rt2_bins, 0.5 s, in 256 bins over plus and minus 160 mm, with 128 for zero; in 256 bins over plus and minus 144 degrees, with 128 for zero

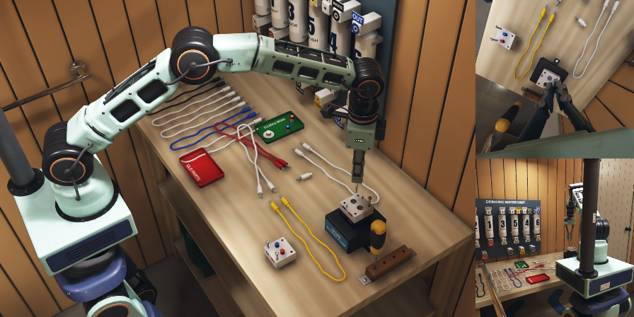R 608 -280 1044, 0 0 -100, 70 71 0, 7. Base. Camera -32 -977 2037, 31 64 -70, 86 -50 -9

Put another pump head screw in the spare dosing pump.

0 133 127 116 128 128 128 255 128 128 128
